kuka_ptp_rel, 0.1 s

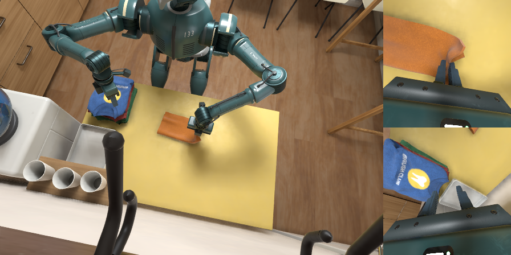R joints 99 48 -74 111 -85 105 -72, 435 -199 972, 18 0 -98, 70 71 12, 44. L joints 110 42 -121 107 101 -69 54, 443 187 804, 0 -1 -100, 9 100 -1, 8. Torso joints 262. Base. Camera 776 159 1796, -33 -1 -94, -19 98 6

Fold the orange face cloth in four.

L: PTP_REL {A1 0.61, A2 -2.00, A3 0.40, A4 -0.43, A5 0.42, A6 -1.43, A7 1.67}
L: GRIP(5.7)
